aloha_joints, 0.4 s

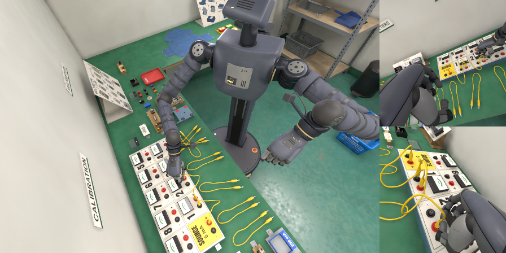R joints 44 28 -52 92 39 -62 40, 596 -68 74, -4 24 -97, 97 23 2, 0, tips 17 36 105, 20 53 107, 7 45 63, -10 43 56, -22 42 51. L joints 71 66 -39 117 91 -86 30, 466 245 374, -8 -19 -98, -93 38 0, 13, tips 17 -27 106, 17 -67 108, 7 -43 74, -10 -40 66, -21 -39 60. Torso joints 718. Base. Camera 837 204 975, -47 -36 -81, -50 86 -9
[1.243, 1.146, -0.676, 2.038, 1.591, -1.500, 0.525, 0.14, 0.017, -0.027, 0.106, 0.017, -0.067, 0.108, 0.007, -0.043, 0.074, -0.010, -0.040, 0.066, -0.021, -0.039, 0.060, 0.765, 0.490, -0.909, 1.609, 0.684, -1.078, 0.690, 0.00, 0.017, 0.036, 0.105, 0.020, 0.053, 0.107, 0.007, 0.045, 0.063, -0.010, 0.043, 0.056, -0.022, 0.042, 0.051, 0.718, 0.000, 0.000, 0.000]

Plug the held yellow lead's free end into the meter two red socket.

[1.246, 1.137, -0.680, 2.026, 1.587, -1.504, 0.520, 0.14, 0.017, -0.026, 0.106, 0.017, -0.067, 0.108, 0.007, -0.043, 0.074, -0.010, -0.040, 0.066, -0.022, -0.039, 0.060, 0.761, 0.486, -0.916, 1.593, 0.685, -1.081, 0.685, 0.00, 0.019, 0.045, 0.102, 0.021, 0.044, 0.103, 0.007, 0.045, 0.063, -0.010, 0.043, 0.056, -0.022, 0.042, 0.051, 0.717, 0.000, 0.000, 0.001]
